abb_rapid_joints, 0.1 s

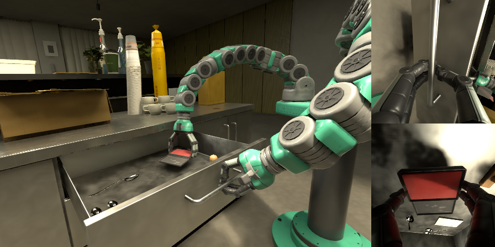R joints 17 25 -19 10 19 18 -125, 799 -51 64, 14 15 -98, -73 68 0, 104, tips 0 -61 146, 12 60 147, -12 60 147. L joints -6 22 29 16 34 19 51, 746 291 90, 44 -63 -64, 31 -56 77, 0, tips 0 4 142, 12 -1 146, -12 0 145. Camera 934 715 363, -20 -96 -21, -98 21 -5
T_ROB_R: MoveAbsJ [16.8,24.5,-19.2,9.6,18.5,18.3,-125.4], vmax, fine, tool0;
T_ROB_R: g_MoveTo 103.9;
T_ROB_R: Set_thumb [0.0,-61.2,145.8];
T_ROB_R: Set_index [11.5,59.8,146.5];
T_ROB_R: Set_middle [-11.5,59.7,146.8];
T_ROB_L: MoveAbsJ [-5.9,21.6,28.7,16.4,34.4,18.5,50.6], vmax, fine, tool0;
T_ROB_L: g_MoveTo 0.0;
T_ROB_L: Set_thumb [0.0,4.1,142.5];
T_ROB_L: Set_index [11.5,-1.0,146.2];
T_ROB_L: Set_middle [-11.5,0.4,145.5];

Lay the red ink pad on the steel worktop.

T_ROB_R: MoveAbsJ [16.7,24.0,-19.1,9.5,19.1,18.9,-124.9], vmax, fine, tool0;
T_ROB_R: g_MoveTo 89.1;
T_ROB_R: Set_thumb [0.0,-34.3,146.1];
T_ROB_R: Set_index [11.5,38.2,147.5];
T_ROB_R: Set_middle [-11.5,37.1,147.8];
T_ROB_L: MoveAbsJ [-5.6,21.4,28.6,16.5,34.0,18.4,50.8], vmax, fine, tool0;
T_ROB_L: Set_thumb [0.0,-3.4,138.5];
T_ROB_L: Set_index [11.5,8.5,141.7];
T_ROB_L: Set_middle [-11.5,8.9,141.5];
